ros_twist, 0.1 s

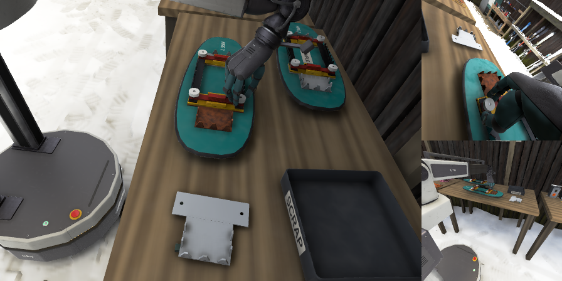R 765 -108 920, 0 0 -100, -77 -64 -1, 32, tips 15 24 122, 23 71 123, 6 71 123, -8 31 78, -18 32 70. Base. Camera 684 -661 1338, 3 68 -73, 99 7 10

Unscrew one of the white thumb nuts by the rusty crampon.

twist: {linear: {x: 0.000, y: 0.000, z: 0.000}, angular: {x: 0.00, y: 0.00, z: 0.00}}
gripper: {position: 0.031}
thumb: {thumb_x: 0.000, thumb_y: 0.000, thumb_z: 0.000}
index: {index_x: 0.000, index_y: -0.022, index_z: 0.000}
middle: {middle_x: 0.000, middle_y: -0.015, middle_z: 0.000}
ring: {ring_x: 0.000, ring_y: 0.000, ring_z: 0.000}
little: {little_x: 0.000, little_y: 0.000, little_z: 0.000}
cmd_vel: {linear: {x: 0.000, y: 0.000}, angular: {z: 0.00}}
